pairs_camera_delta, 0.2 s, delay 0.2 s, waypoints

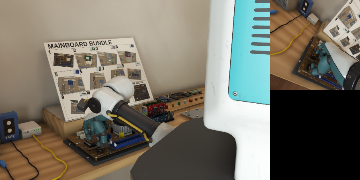R -127 171 917, -1 97 26, -63 -21 75, 25, tips 17 19 107, 17 74 108, 7 44 71, -10 40 62, -21 39 56. Base. Camera 432, 1 -97 -26

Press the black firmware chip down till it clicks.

position x=+1 y=+18 z=+3 rotation rx=+0.4 ry=+0.4 rz=+0.1 grip=+1 thumb thumb_x=+0 thumb_y=+0 thumb_z=+0 index index_x=+0 index_y=+0 index_z=+0 middle middle_x=-1 middle_y=+0 middle_z=+3 ring ring_x=+0 ring_y=+0 ring_z=+4 little little_x=+1 little_y=+0 little_z=+3 | base forward=+0 left=+0 turn_left=+0.0
